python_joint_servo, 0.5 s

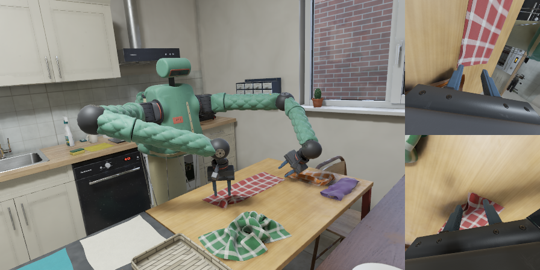R joints 103 48 -117 107 -78 69 98, 732 -224 208, -11 11 -99, -69 -72 0, 48. L joints 91 33 -111 80 127 -103 -45, 757 191 184, -72 0 -69, -69 -1 72, 41. Torso joints 691. Base. Camera 1498 -898 707, -77 60 -23, 63 78 -8
right.servo_j([1.796, 0.834, -2.036, 1.873, -1.364, 1.211, 1.705])
right.gripper.move(0.048)
left.servo_j([1.592, 0.573, -1.941, 1.398, 2.212, -1.794, -0.787])
left.gripper.move(0.041)
torso.move(0.691)
base.move(0.000, 0.000, 0.000)

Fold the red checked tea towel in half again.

right.servo_j([1.821, 0.827, -2.011, 1.807, -1.381, 1.286, 1.332])
right.gripper.move(0.052)
left.servo_j([1.689, 0.615, -1.952, 1.567, 2.134, -1.585, -0.441])
left.gripper.move(0.054)
torso.move(0.693)
